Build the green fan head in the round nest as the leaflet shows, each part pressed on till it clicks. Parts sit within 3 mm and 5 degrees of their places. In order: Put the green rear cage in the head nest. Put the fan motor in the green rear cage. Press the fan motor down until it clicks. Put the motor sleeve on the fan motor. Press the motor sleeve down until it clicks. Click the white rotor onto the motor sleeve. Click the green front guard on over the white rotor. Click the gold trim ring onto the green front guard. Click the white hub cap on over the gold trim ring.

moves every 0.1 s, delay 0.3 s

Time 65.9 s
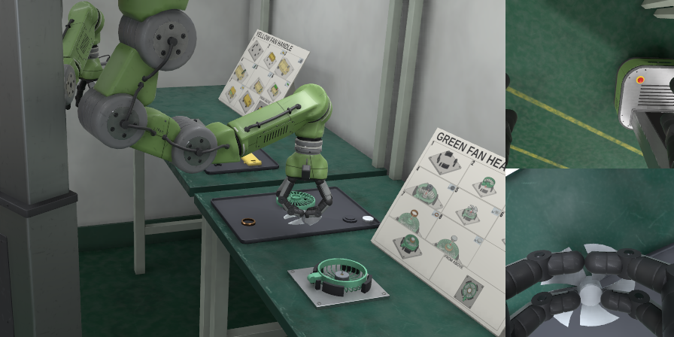C520 R545671626498599487400499508000t519489628i518505627m482516631r482484630e479619597 L398649752500600500577500436126t518574647i518426647m482426647r482574647e392613680

R517500449
R515500449
R513500450e505497492
R511502454e506497493
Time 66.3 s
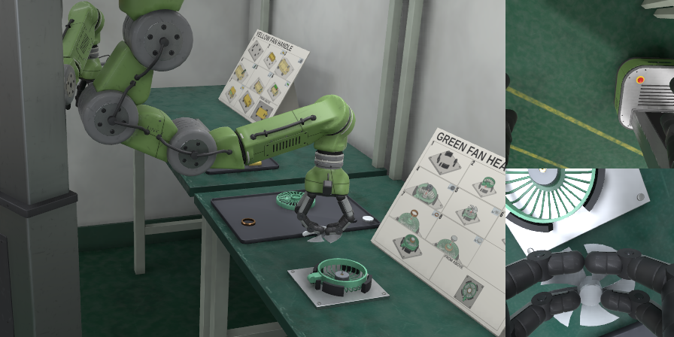C520 R553671605498599487400499508000t519489628i518505627m482516631r482484630e481619594 L398649752500600500577500436126t518574647i518426647m482426647r482574647e392613680

R509504461e506499494
R506509474
R503513486
R501509494
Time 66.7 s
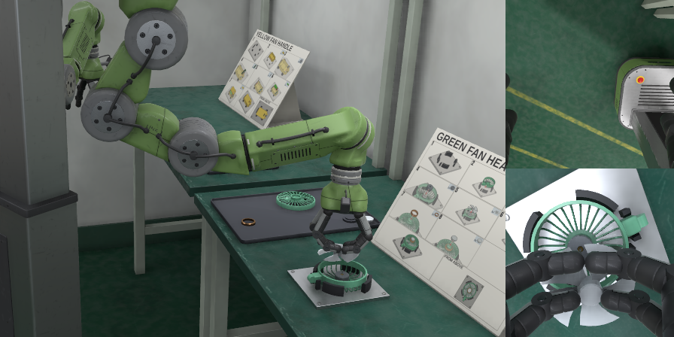C520 R559672586498599487400499508000t519489628i518505627m482516631r482484630e484618590 L398649752500600500577500436126t518574647i518426647m482426647r482574647e392613680

hold
R499500499500500499500
hold
hold
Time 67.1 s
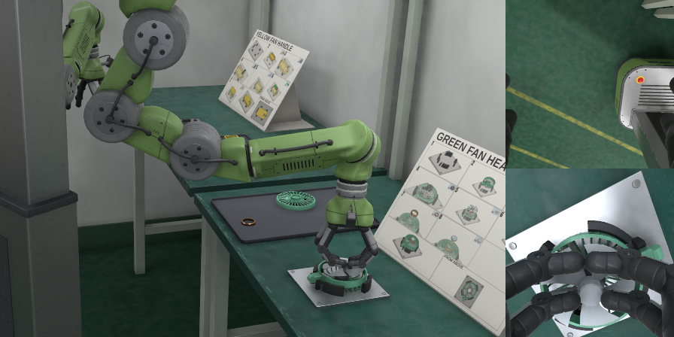C520 R560675582499599486400500508000t519489628i518505627m482516631r482484630e484620590 L399649752500600500577500436126t518574647i518426647m482426647r482574647e392613680

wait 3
R499500500
hold
R499499500
hold
hold
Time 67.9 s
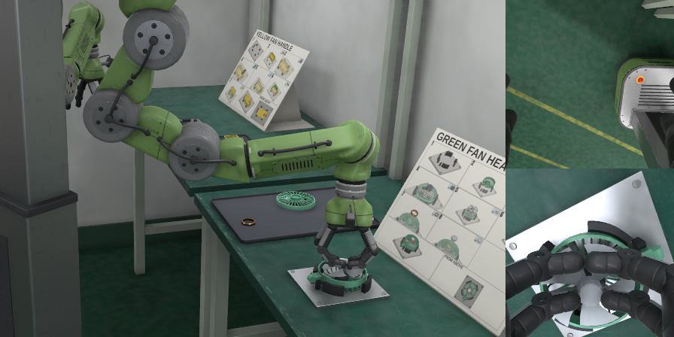C520 R560676583499599486400500508000t519489628i518505627m482516631r482484630e484620590 L398649752500600500577500436126t518574647i518426647m482426647r482574647e392613680

hold
R499501499
R498502500
R498503500
R499503499
R499503499
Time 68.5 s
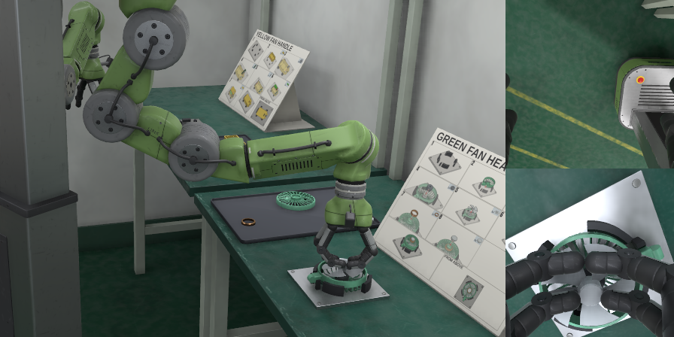C520 R560676583499599486400500508000t519489628i518505627m482516631r482484630e484620590 L398649752500600500577500436126t518574647i518426647m482426647r482574647e392613680

R499504499
R499505500
R499506499
R499508499
